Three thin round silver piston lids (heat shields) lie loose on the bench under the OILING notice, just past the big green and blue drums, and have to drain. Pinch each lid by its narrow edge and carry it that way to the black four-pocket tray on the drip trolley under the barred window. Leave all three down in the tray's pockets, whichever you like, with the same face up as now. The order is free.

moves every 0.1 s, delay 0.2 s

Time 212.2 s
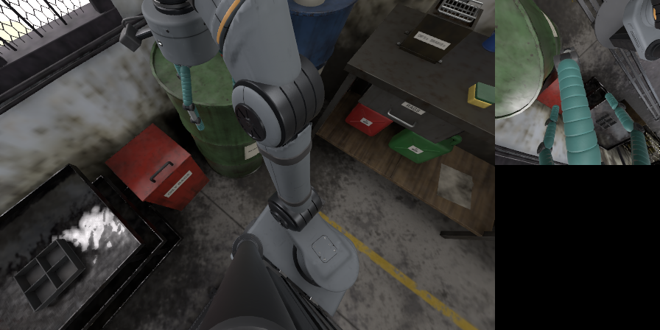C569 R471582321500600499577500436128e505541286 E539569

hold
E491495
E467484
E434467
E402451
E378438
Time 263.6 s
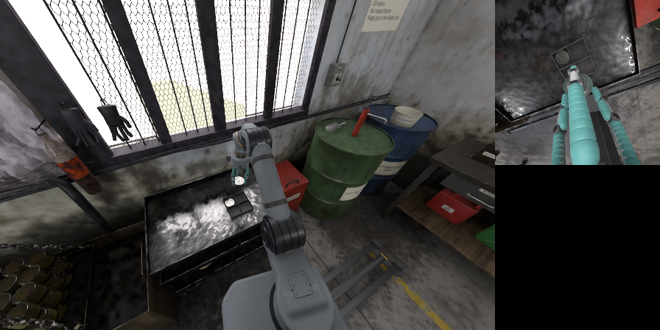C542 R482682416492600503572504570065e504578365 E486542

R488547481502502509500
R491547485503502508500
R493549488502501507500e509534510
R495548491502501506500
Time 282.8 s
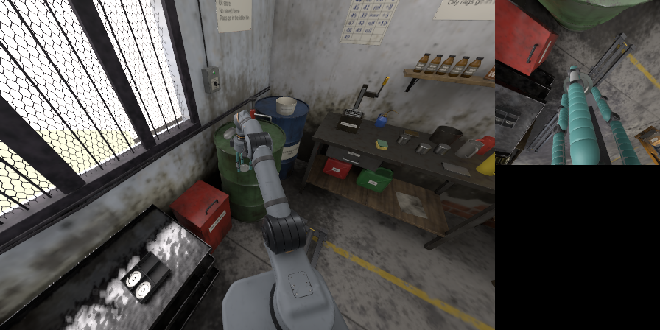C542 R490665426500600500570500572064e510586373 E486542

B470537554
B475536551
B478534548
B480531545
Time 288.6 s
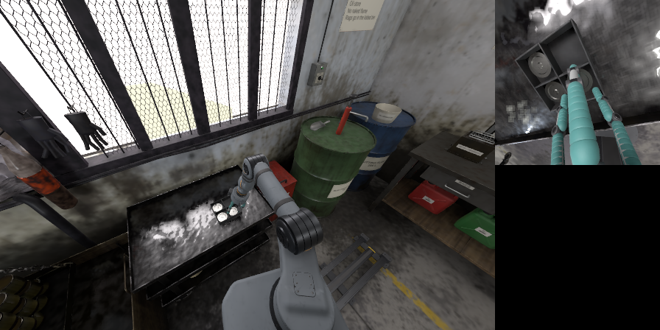C542 R472737403470595508568515572069e505613373 E486542

R505459499497500493500
R508463498496499490500
R512465498496499487514
R519464498496499485500
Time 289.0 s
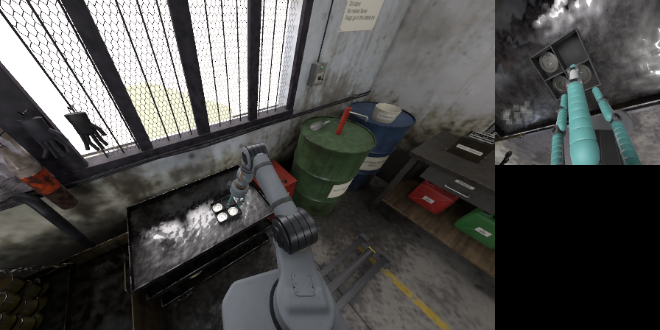C542 R473721403474596507569513571069e503597372 E486542

R523465499496500485500
R522473501497500488500
R516484501498500492500
R507493500
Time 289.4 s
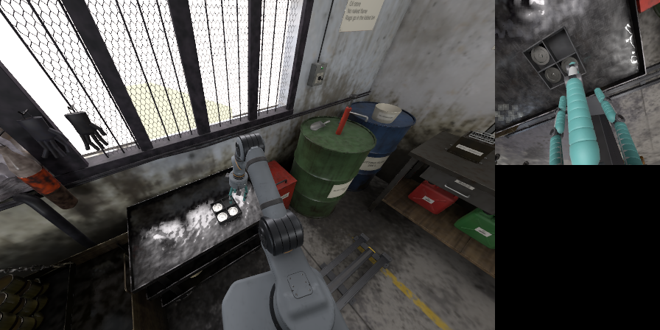C542 R480705402493600501570504572083e498585367 E486542

hold
R500500500
hold
hold
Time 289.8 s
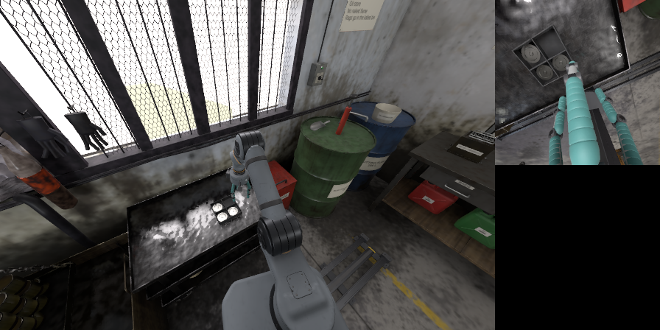C542 R484701402500600499570501572083e498582365 E486542

hold
hold
hold
hold
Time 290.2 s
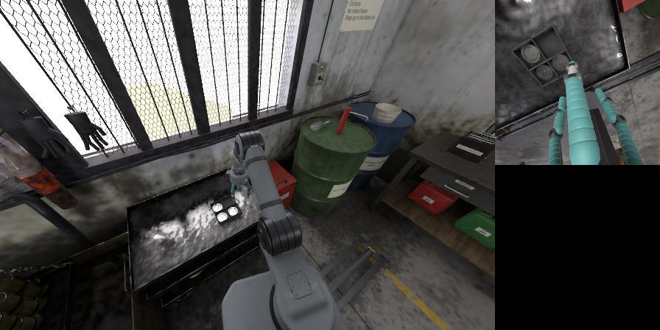C542 R484701402500600499570501572083e498583365 E486542

hold
hold
hold
hold
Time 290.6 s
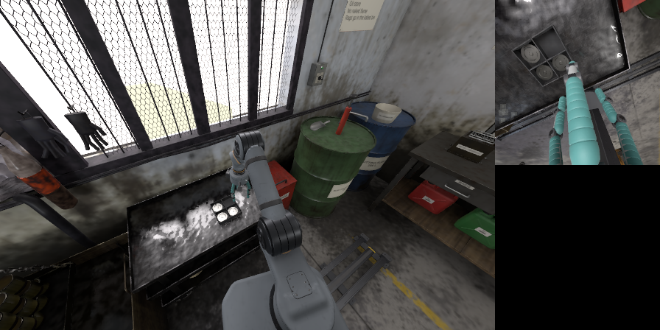C542 R484701402500600499570500572083e498583366 E486542

done
